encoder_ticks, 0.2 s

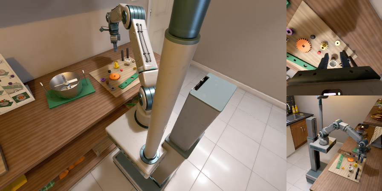R joints 28 46 11 67 -8 67 -66, 651 -241 154, 1 0 -100, 75 -66 0, 37. Torso joints 510. Base. Camera -166 336 678, 43 -52 -74, -72 -69 6
2370,2576,2175,2806,1952,2815,1300,37,510,0,0,2048

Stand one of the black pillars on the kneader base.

2399,2633,2166,2703,1948,2859,1263,37,510,0,0,2048
